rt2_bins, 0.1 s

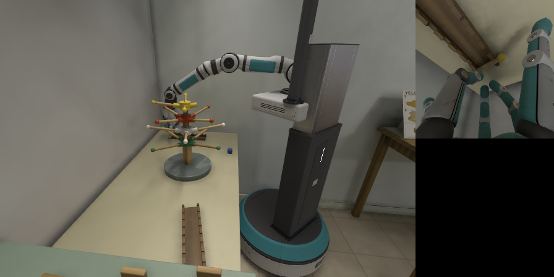R 655 470 81, 24 -4 -97, 67 73 14, 18, tips 0 -17 147, 109 -35 133, 10 14 147, -10 14 147, -111 -36 131. Base. Camera -560 1008 576, 75 -52 -41, -57 -82 0

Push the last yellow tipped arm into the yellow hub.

0 128 128 125 128 128 128 226 128 128 128 128 128 128 128 128 128 128 128 128 128 128 128 128 128 128
